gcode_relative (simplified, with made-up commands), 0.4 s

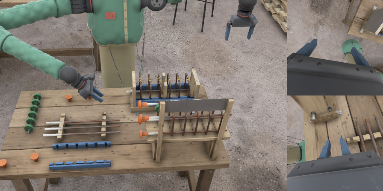R 686 -126 95, 3 67 -74, 100 -5 0, 30. L 556 605 329, 0 0 -100, 0 -100 0, 110. Base. Camera 1837 -67 1154, -73 10 -68, 13 99 2

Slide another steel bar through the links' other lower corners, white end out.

T1 G91 G1 X48.1 Y-75.0 Z4.7 A0.5 B-0.5 C0.0 S30.2
